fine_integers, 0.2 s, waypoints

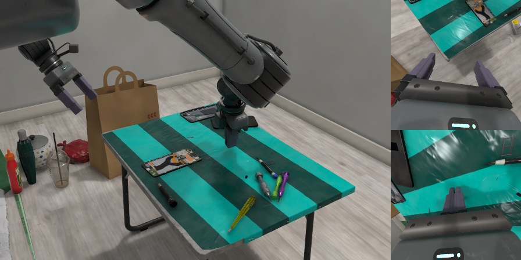R 551 -137 34, 22 13 -97, -46 -86 -22, 2. L 365 260 117, 27 -58 -76, -90 -43 0, 94. Base. Camera -359 -697 637, 70 53 -47, 60 -80 0
55080,-13657,3381,-28491,7417,-2639,237,36502,25958,11661,22358,-14175,8143,9400,0,0,0

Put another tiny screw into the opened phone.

52602,-12095,3897,-27745,3030,-4724,532,36558,25990,11696,22367,-14178,8148,9400,6,11,0
